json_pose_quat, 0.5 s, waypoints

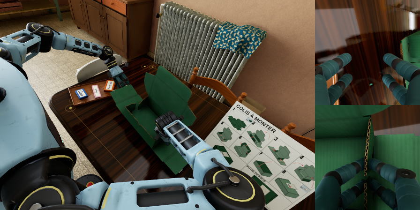R 489 -124 81, 35 20 -92, -1 -98 -22, 0, tips 19 -5 131, 19 8 131, -19 9 129, -19 -6 128. L 538 267 67, 10 -69 -72, -17 -72 67, 47, tips 19 31 131, 19 -32 131, -19 -33 131, -19 32 131. Base. Camera 125 -350 715, 53 44 -72, 73 -67 13
{"right": {"position": [0.489, -0.124, 0.081], "rotation": [0.106, -0.979, 0.022, -0.174], "gripper": 0.000, "thumb": [0.019, -0.005, 0.131], "index": [0.019, 0.008, 0.131], "middle": [-0.019, 0.009, 0.129], "ring": [-0.019, -0.006, 0.128]}, "left": {"position": [0.538, 0.267, 0.067], "rotation": [0.367, 0.925, -0.062, 0.078], "gripper": 0.047, "thumb": [0.019, 0.031, 0.131], "index": [0.019, -0.032, 0.131], "middle": [-0.019, -0.033, 0.131], "ring": [-0.019, 0.032, 0.131]}, "base": [0.000, 0.000, 0.000]}

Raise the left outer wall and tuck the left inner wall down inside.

{"right": {"position": [0.489, -0.118, 0.035], "rotation": [-0.005, -0.985, 0.024, -0.172], "thumb": [0.019, 0.019, 0.116], "index": [0.019, -0.028, 0.105], "middle": [-0.019, -0.002, 0.124], "ring": [-0.019, 0.004, 0.123]}, "left": {"position": [0.533, 0.231, 0.062], "rotation": [0.370, 0.924, -0.063, 0.077], "gripper": 0.048, "thumb": [0.019, 0.032, 0.131], "index": [0.019, -0.033, 0.131], "middle": [-0.019, -0.032, 0.131]}}
